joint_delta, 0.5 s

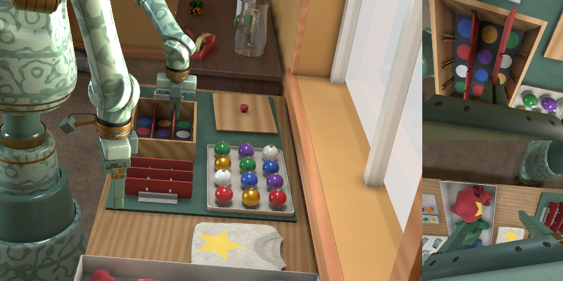R joints -6 132 -66 117 -37 20 131, 154 -579 1021, 0 0 -100, 0 100 0, 110. L joints 74 -1 -111 68 -123 76 -53, 428 -29 860, 0 0 -100, 96 -28 0, 3. Torso joints 432. Base. Camera -31 -1631 1768, 29 81 -51, 95 -29 9

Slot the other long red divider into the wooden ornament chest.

L483491497474499487494497 B500500500
